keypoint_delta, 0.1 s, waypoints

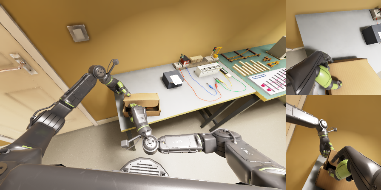R -74 524 301, -47 63 62, -1 -71 71, 12, tips 15 27 124, 15 64 125, 7 44 74, -10 40 66, -21 39 60. L -88 529 417, 71 56 -44, 10 -69 -72, 46, tips 16 -4 124, 15 -88 125, 6 -43 74, -10 -40 66, -21 -39 60. Base. Head 5 52. Camera 618, 0 79 61, 100 0 0

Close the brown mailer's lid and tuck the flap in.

R500501501501504497501498503t500499500i499506501m500500500r500500500l500500499 L500501497499504505500497499t495499500i500500500m500500500r500500500l500500500 B500500500 E498500
